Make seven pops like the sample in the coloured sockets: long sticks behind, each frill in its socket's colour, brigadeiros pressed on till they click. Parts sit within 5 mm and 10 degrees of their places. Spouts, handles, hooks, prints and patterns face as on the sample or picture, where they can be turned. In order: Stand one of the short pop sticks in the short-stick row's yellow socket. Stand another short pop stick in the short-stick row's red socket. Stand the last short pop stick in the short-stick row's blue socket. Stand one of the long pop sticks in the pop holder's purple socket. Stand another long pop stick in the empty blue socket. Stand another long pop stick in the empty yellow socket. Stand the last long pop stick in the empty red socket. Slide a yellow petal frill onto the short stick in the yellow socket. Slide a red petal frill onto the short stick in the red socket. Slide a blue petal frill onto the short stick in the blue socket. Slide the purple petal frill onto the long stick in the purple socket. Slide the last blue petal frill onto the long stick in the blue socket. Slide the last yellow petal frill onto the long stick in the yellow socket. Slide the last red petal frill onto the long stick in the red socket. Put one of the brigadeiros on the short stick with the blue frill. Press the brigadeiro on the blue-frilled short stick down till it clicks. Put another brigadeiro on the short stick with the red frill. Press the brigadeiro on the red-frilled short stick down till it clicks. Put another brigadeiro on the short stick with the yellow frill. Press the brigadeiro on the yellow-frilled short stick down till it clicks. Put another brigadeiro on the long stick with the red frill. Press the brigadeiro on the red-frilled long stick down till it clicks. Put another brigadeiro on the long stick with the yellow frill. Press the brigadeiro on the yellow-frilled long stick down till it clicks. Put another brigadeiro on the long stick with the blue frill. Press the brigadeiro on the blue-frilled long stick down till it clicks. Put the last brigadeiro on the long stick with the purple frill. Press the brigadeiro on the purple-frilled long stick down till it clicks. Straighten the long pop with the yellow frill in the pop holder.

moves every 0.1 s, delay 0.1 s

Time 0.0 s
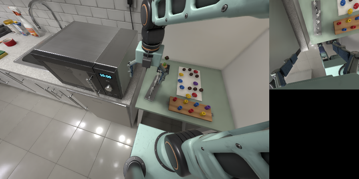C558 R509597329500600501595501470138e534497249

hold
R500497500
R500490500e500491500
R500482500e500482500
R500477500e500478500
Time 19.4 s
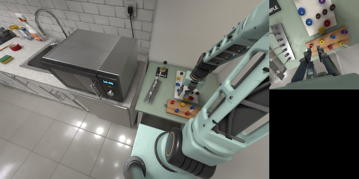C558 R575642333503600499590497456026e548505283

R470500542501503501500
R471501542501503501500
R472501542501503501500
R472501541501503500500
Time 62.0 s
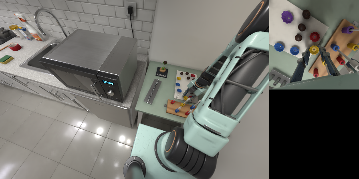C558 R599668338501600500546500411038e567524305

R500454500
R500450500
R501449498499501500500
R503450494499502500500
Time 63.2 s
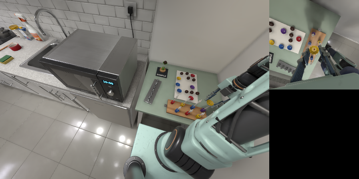C558 R612633307501600501533501406038e556503274

R506521485
R503515494500501500500
R501508499
R500503500
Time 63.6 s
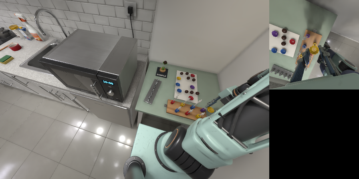C558 R614640302500600501532501405038e560505276

hold
hold
R497503499
R494507497
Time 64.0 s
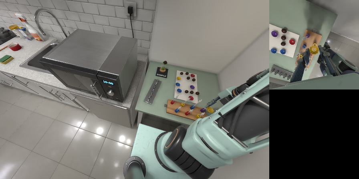C558 R614640302501600501532501405038e560505276

R493510497
R495511498
R497512499
R499512500
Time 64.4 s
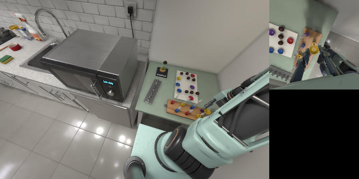C558 R611644301500600501532500405038e561506277

R500513500
R500512500
R500509500
R500506500
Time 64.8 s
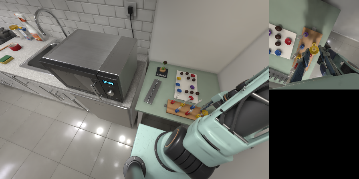C558 R611650301500600501532500405038e564508280

R500504500
R500502500500499500512
R500501500
hold
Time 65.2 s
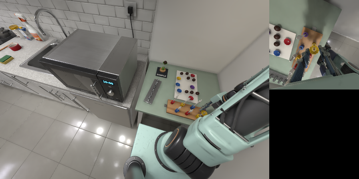C558 R611651301500600501532500405043e566509281

hold
R500499500
R500494500
R500487500
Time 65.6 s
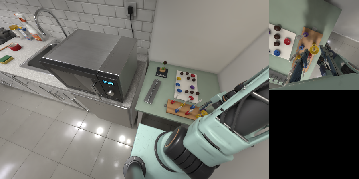C558 R611651301500600501533500405051e566509281

R500475500
R500465502
R500462513
R500466526
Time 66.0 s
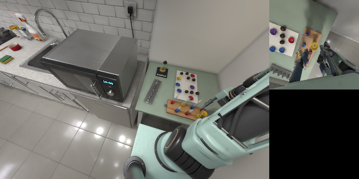C558 R611637304501600501533501405051e557503275

R501479539499500500500
R501492548499499500500
R501504550
R501512548500498500500
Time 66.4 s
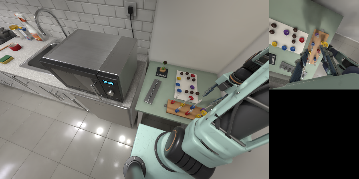C558 R612632323501600500533499406051e557506282

R500523541
R501533533501498499500
R501540523
R501542514501499500500
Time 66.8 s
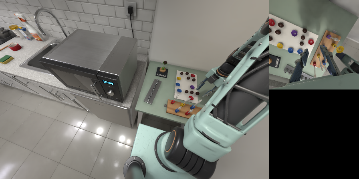C558 R612642337501600499536499407051e561512292

R501541508501499500500
R500539504501499499500
R500529502
R500517500
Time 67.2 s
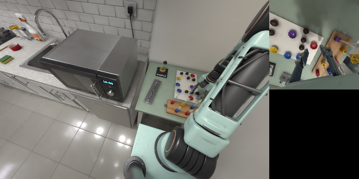C558 R612660340501600499537499407051e568522303

R500507499
hold
R500500500
hold
R500501500
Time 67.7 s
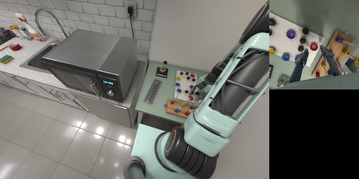C558 R612663340502600500537499407051e569524304

R500504500500500501500
R500509500
R500515500
R500517501
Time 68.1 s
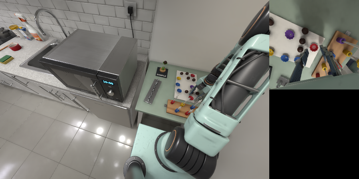C558 R612666340501600500537500407051e571526305

R500515501500499500500
R500511500
R500507500
R500503500
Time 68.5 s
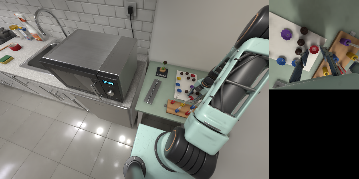C558 R612672340500600500538500407051e573530308

hold
hold
R501500500500500500486
hold
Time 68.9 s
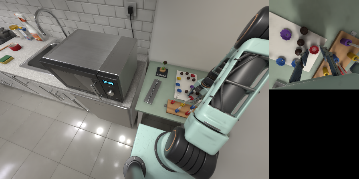C558 R612672340501600500538500407050e573530308

R500500500
hold
R500499500
R500495500500500500497
R500488500
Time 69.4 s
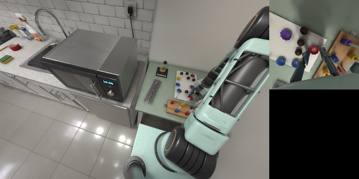C558 R612672340501600500538500407039e573530308

R500477500
R500466499
R499458499500501500500
R498453497
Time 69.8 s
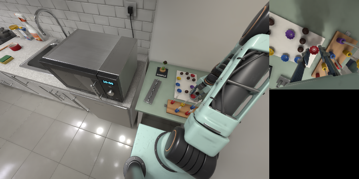C558 R612662340501600500538500407038e570524304

R497451494500501500500
R495453490500501501500
R492457483499502501500
R488462476
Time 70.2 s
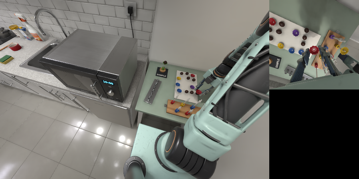C558 R611641337501600501536501407038e562513293

R484474467500501500500
R481486460500501500500
R480499458499502500500
R480508460
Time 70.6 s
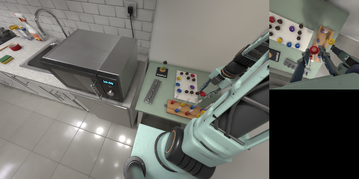C558 R604629324501600501534501406038e553504278

R484518468499501501500
R489523477
R495521488
R498515495
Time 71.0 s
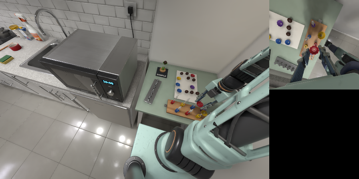C558 R597636309500600501532500405038e550501272

R499507499500500500500
hold
R500500500
hold
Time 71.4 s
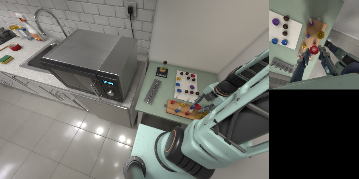C558 R596640308500600500532500405038e552502274

R499501500
R496503499
R493506498
R493510498
R495512499
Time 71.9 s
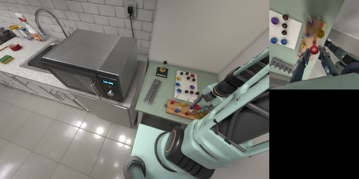C558 R594642308500600500532500405038e552502275

R498512499
R499512499
R500512500
R500512500
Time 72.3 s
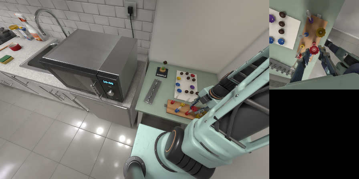C558 R593647307500600500532500405038e554504278

R500510500
R500507500
hold
R500502500500500500512
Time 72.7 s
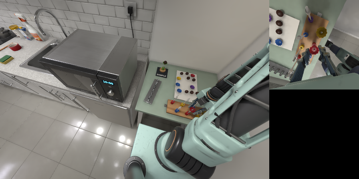C558 R593651307500600500532500405038e557506281

hold
hold
hold
R500499500
